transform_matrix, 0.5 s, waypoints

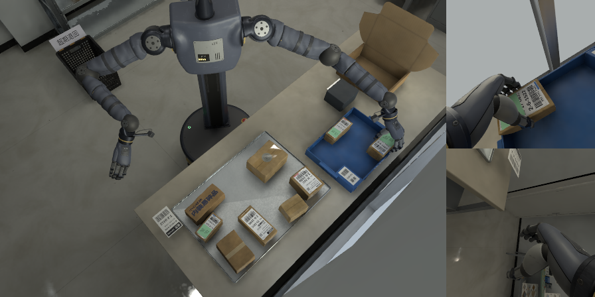R 498 -453 125, 4 -59 -80, 100 8 0, 83, tips 15 -3 124, 21 95 126, 4 96 125, -12 96 122, -28 97 106. L 508 752 67, 8 -11 -99, -83 -56 0, 71, tips 15 -1 126, 21 -87 126, 4 -87 125, -13 -86 122, -28 -87 109. Base. Camera 1169 -5 1426, -48 1 -88, 11 99 -4
right matrix: -0.067 0.997 0.044 0.498 0.801 0.081 -0.593 -0.453 -0.594 -0.005 -0.804 0.125; gripper: 0.083; thumb: 0.015 -0.003 0.124; index: 0.021 0.095 0.126; middle: 0.004 0.096 0.125; ring: -0.012 0.096 0.122; little: -0.028 0.097 0.106
left matrix: 0.557 -0.827 0.079 0.508 -0.819 -0.562 -0.115 0.752 0.139 -0.001 -0.990 0.067; gripper: 0.071; thumb: 0.015 -0.001 0.126; index: 0.021 -0.087 0.126; middle: 0.004 -0.087 0.125; ring: -0.013 -0.086 0.122; little: -0.028 -0.087 0.109
base: 0.000 0.000 0.000

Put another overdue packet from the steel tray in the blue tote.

right matrix: -0.067 0.997 0.044 0.498 0.802 0.080 -0.592 -0.453 -0.594 -0.004 -0.804 0.125; thumb: 0.015 -0.002 0.125; index: 0.021 0.096 0.126
left matrix: 0.557 -0.827 0.078 0.509 -0.819 -0.563 -0.111 0.754 0.136 -0.002 -0.991 0.066; gripper: 0.059; thumb: 0.016 0.001 0.126; index: 0.021 -0.088 0.126; middle: 0.004 -0.088 0.125; ring: -0.013 -0.087 0.122; little: -0.028 -0.085 0.109
